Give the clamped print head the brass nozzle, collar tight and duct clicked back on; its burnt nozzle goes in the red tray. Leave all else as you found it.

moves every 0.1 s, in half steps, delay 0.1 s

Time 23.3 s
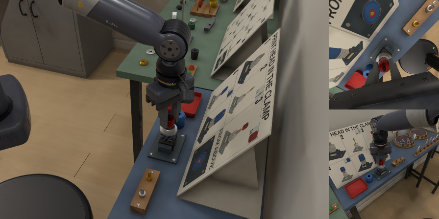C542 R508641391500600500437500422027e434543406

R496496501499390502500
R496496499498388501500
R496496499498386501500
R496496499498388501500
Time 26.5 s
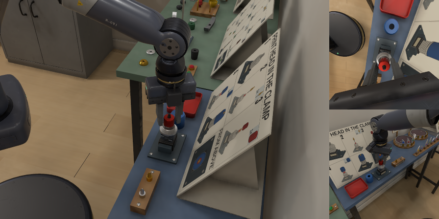C542 R508641391500600500600500500035e434543406

R498500499500610500500
R498498499501612498500
R498498499501612498500
R498498499502610501500
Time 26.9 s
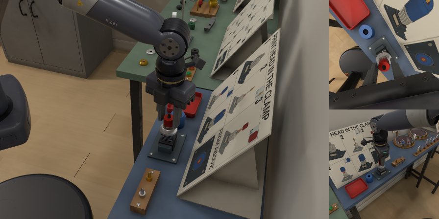C542 R508641391500600499567499426035e434543406

R500500500502612501500
R500500500500612500500
R498500501500610500500
R498498501501610498500
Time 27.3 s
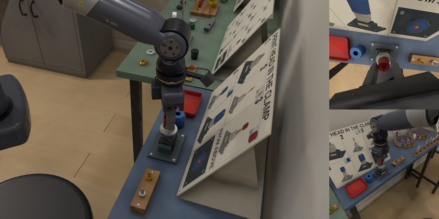C542 R508641391500600500490500401035e434543406

R498498499501610498500
R498498499500610500500
R498500499500612500500
R500500500501612498500
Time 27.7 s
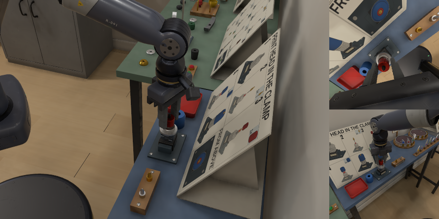C542 R508641391500600499420499441035e434543406

R498500499501612498500
R498498499500612500500
R498498499502612501500
R499500502501610498500
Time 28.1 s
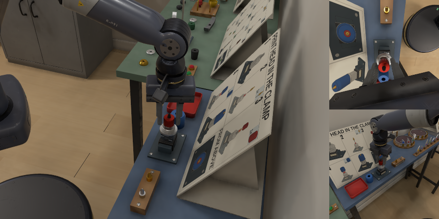C542 R508641391499600500402500521035e434543406

R498500499501610498500
R498498499500612500500
R498498499500612500500
R499500502501612498500
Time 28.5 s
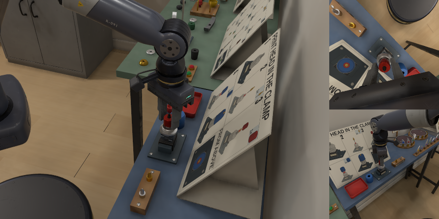C542 R508641391500600500450500586035e434543406

R498500501501604498500
R498498499500566500500
hold
hold
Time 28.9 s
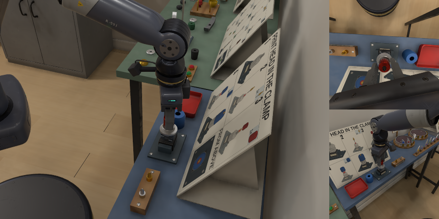C542 R508641391500600500497500600035e434543406

R498500499500500500465
hold
hold
hold
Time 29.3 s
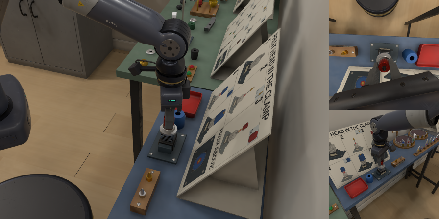C542 R508641391500600500497500600027e434543406

R498498499500492500500
R498498499500452500500
R498498499500412500500
R498498499500394500500
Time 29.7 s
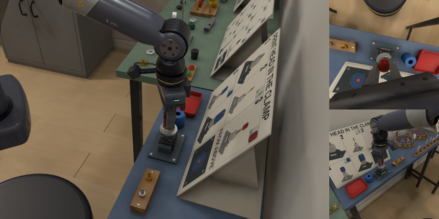C542 R508641391500600500464500593027e434543406

R498498499500388500500
R498498499500390500500
R498498499500388500500
R498498499498390499500
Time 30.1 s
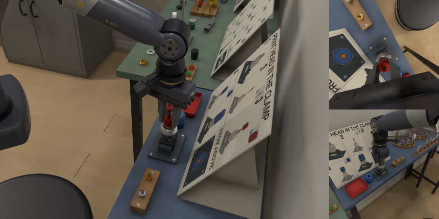C542 R508641391500600500407500536027e434543406

R498498499498388499500
R498498499500388500500
R498498499500390500500
R498496499498390499500
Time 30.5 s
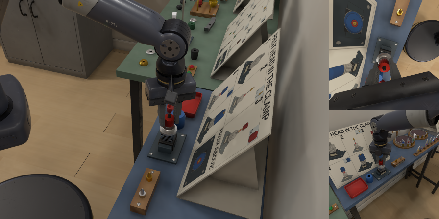C542 R508641391500600500411500455027e434543406

R498496499498388499500
R496496499498388499500
R496496499498390501500
R496496499498388501500
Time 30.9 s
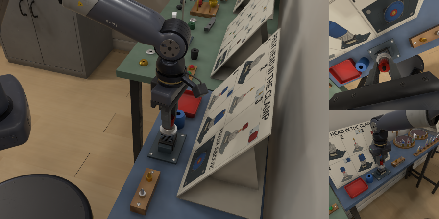C542 R508641391500600500474500403027e434543406

R496496499498388501500
R496496499498390501500
R496496499498388499500
R496496499498390499500
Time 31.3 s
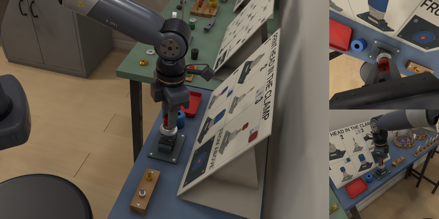C542 R508641392500600501554500416027e434543406

R496496499498388501500
R496496499498390499500
R497496497498388499500
R497496497498386499500
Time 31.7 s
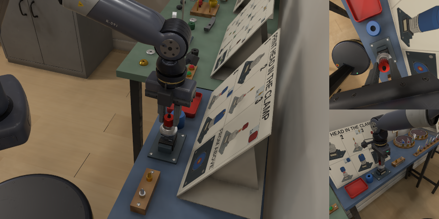C542 R508641392500600501599500484027e434543406

R497496497498388499500
R499494498498388499500
R499494498498390499500
R499494498499390498500
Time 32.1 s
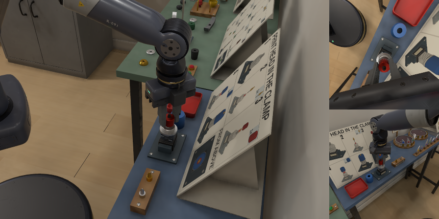C542 R508641392499600501578500562027e434543406

R499494498499394498500
R499494498499434498500
hold
hold
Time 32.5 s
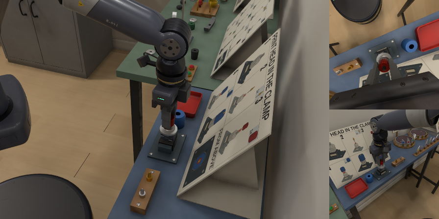C542 R508641392500600500538500592027e434543406

hold
R498494499498500499510
R498494499498500499509
hold
hold
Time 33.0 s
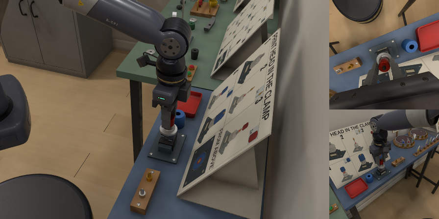C542 R508640391500600500538501592036e434543406

R498500499501526498500
R498500499501570498500
R498500499500600500500
R500500500502610501500
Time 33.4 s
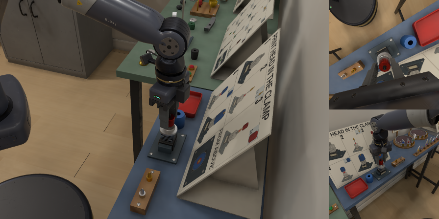C542 R508640391500600500567500574036e434543406

R500498500502610499500
R498498499500610500500
R498500501500610500500
R498500501500612500500
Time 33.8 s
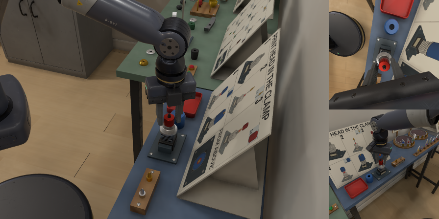C542 R508640391500600500600500500036e434543406

R498498499500610500500
R500498500500612500500
R500500500501612498500
R498500499501612498500
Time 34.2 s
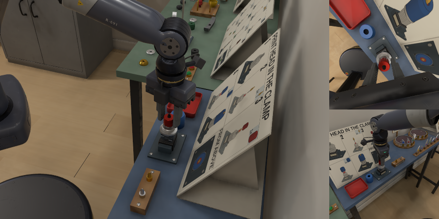C542 R508641391500600500567500425036e434543406

R498498499502610501500
R498498499502612501500
R498500499500612500500
R498500499500610500500
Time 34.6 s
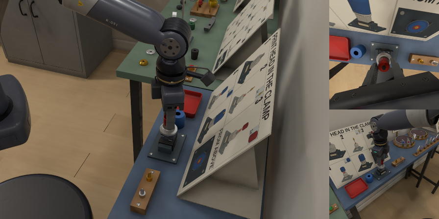C542 R508641391500600500490500401036e434543406

R498500501501610498500
R498498499501610498500
R498498499500612500500
R500500500500612500500
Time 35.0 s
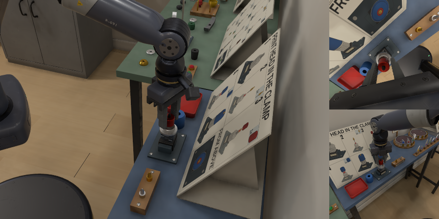C542 R508641391500600500419500441036e434543406

R499500502501610498500
R498498499501610498500
R498498499500610500500
R498500499500610500500
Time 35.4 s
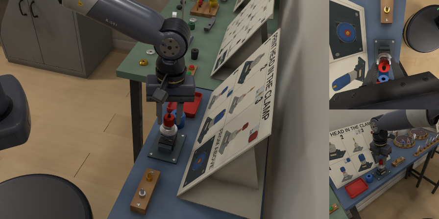C542 R508641391500600500402500521036e434543406

R498500501501610498500
R498498499501612498500
R500498500501612498500
R500500500500612500500
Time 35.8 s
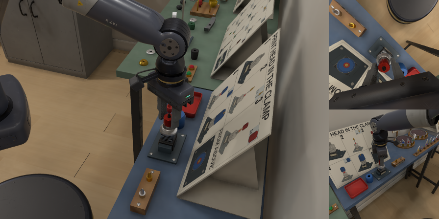C542 R508641391500600500449500586036e434543406

R498500501500588500500
R498498499500540500500
R498498499
hold
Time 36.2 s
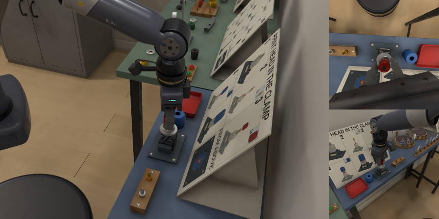C542 R508641391500600499497501600036e434543406

R498500499500498500465
hold
hold
R498498499
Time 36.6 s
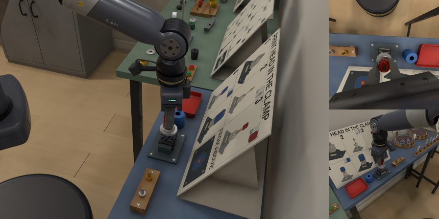C542 R508641391500600500497500600028e434543406

R498498499500476500500
R498498499500432500500
R498498499500400500500
R498498499500390500500
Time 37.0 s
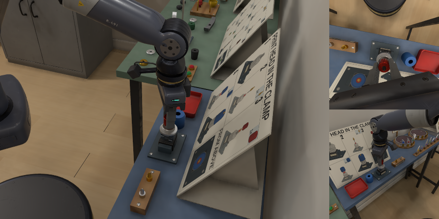C542 R508641391500600500464500593027e434543406

R498498499500388500500
R498498499500390500500
R498496499500390500500
R498496499500390500500
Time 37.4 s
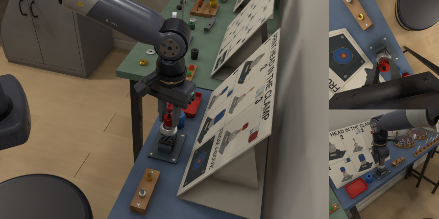C542 R508641391500600500407500536027e434543406

R498496499498388499500
R498496499498388499500
R498496499500388500500
R498496499500390500500
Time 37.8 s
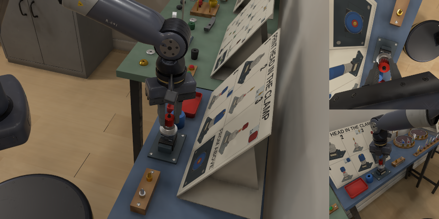C542 R508641391500600500411500455027e434543406

R498496499498388499500
R498496499498390499500
R496496499498388501500
R496496499498388501500
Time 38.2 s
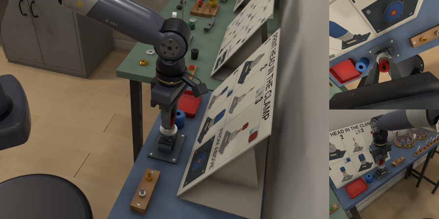C542 R508641391500600500474500403027e434543406

R496496499498388499500
R496496499498390499500
R496496499498388501500
R496494499498388501500
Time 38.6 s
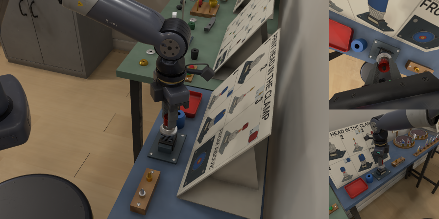C542 R508641392500600500554500416027e434543406

R496494499498386499500
R496494499498388499500
R499494498498390499500
R499494498498388499500
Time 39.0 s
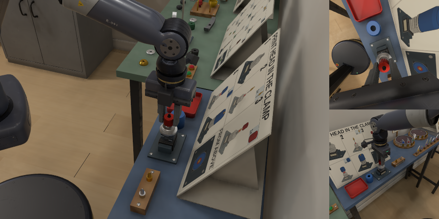C542 R508641392500600500599500484027e434543406

R499494498498388499500
R499494498498388499500
R499494498498390499500
R499494498498388499500
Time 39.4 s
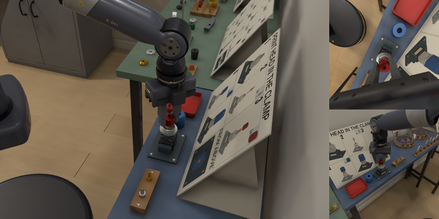C542 R508641392499600500578500563027e434543406

R498494499498414499500
R498494499498458499500
hold
hold
